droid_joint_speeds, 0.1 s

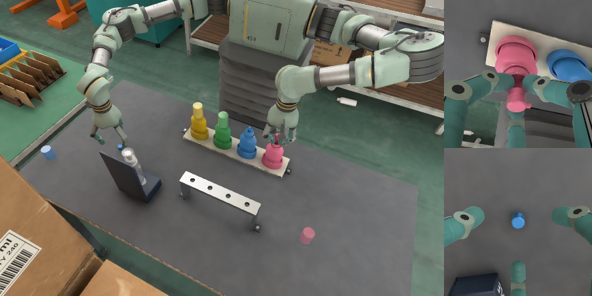R joints 82 46 -91 73 -123 98 38, 575 -363 62, 0 0 -100, -76 65 0, 77, tips 0 -47 146, 40 23 147, -40 23 146. L joints 115 40 -123 128 -106 78 15, 388 180 148, 0 0 -100, 71 -70 0, 14, tips 0 14 144, 13 -6 144, -13 -10 144. Torso joints 409. Base. Camera 1012 274 861, -56 -26 -79, -44 90 1

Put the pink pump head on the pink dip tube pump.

[0.00, 0.00, 0.00, 0.00, 0.00, 0.00, 0.00, 0.46, 0.000, 0.000, 0.000, 0.000, 0.000, 0.000, 0.000, 0.000, 0.000, 0.05, 0.01, 0.02, 0.02, 0.04, 0.03, -0.02, 0.78, 0.000, 0.009, 0.004, 0.016, -0.011, 0.004, -0.021, -0.005, 0.005, 0.000, 0.000, 0.000, 0.00]
